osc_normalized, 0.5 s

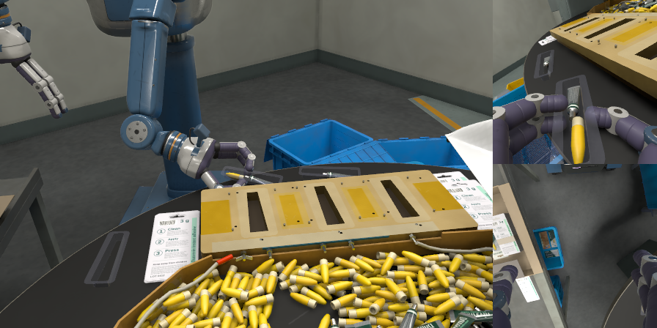R 642 -83 181, 0 -1 -100, 1 100 -1, 126, tips 0 -75 146, 12 74 147, -12 74 147. L 618 330 16, 16 92 -36, 91 -28 -30, 16, tips 0 18 128, 12 -15 129, -12 -15 129. Camera 1341 406 460, -86 -10 -49, -9 100 -5

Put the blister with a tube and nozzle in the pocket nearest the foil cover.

[0.000, 0.000, 0.000, 0.000, 0.000, 0.000, -1.00, 0.000, 0.000, 0.000, 0.000, 0.000, 0.000, 0.000, 0.000, 0.000, -0.001, 0.002, 0.117, 0.000, 0.000, 0.000, 1.00, 0.000, -0.016, 0.002, 0.000, 0.015, 0.001, 0.000, 0.021, -0.004]
